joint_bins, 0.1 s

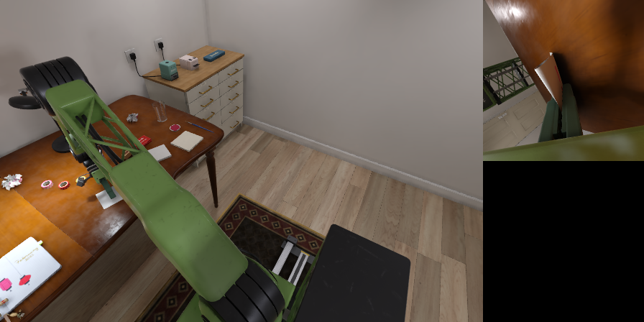R joints 11 65 87 5 74 -87, 785 -117 8, -68 22 -70, 67 -21 -72, 2. Torso joints 677. Base. Camera -17 125 852, 38 -61 -70, -85 -52 0

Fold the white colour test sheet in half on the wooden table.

128 127 129 128 129 128 88 128 128 128 128
